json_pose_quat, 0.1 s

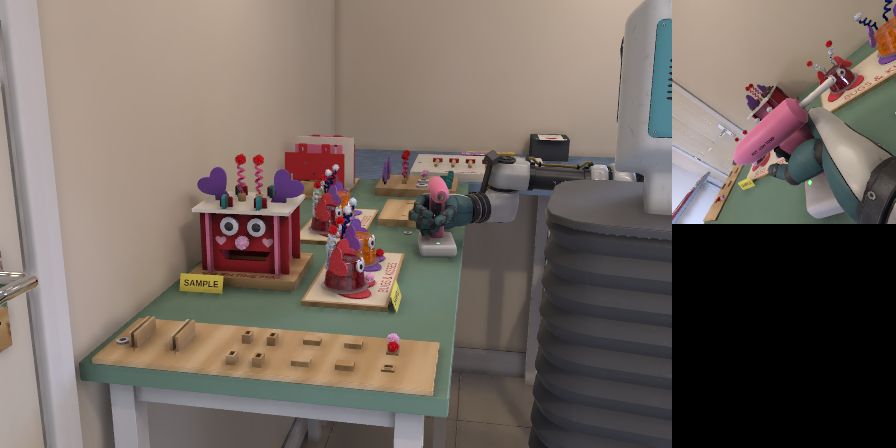R 401 -156 81, 5 100 -7, 100 -5 4, 6, tips 15 16 126, 20 38 113, 5 37 107, -8 25 76, -17 28 87. Base. Camera 79 1146 434, 35 -90 -27, -93 -36 0
{"arm": {"position": [0.401, -0.156, 0.081], "rotation": [0.460, -0.521, -0.513, -0.504], "gripper": 0.006, "thumb": [0.015, 0.016, 0.126], "index": [0.020, 0.038, 0.113], "middle": [0.005, 0.037, 0.107], "ring": [-0.008, 0.025, 0.076], "little": [-0.017, 0.028, 0.087]}, "base": [0.000, 0.000, 0.000]}

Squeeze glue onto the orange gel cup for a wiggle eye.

{"arm": {"position": [0.400, -0.157, 0.081], "rotation": [0.460, -0.522, -0.513, -0.502], "gripper": 0.007, "thumb": [0.014, 0.015, 0.126], "index": [0.020, 0.037, 0.111], "middle": [0.005, 0.036, 0.104], "ring": [-0.008, 0.026, 0.071], "little": [-0.014, 0.026, 0.082]}}
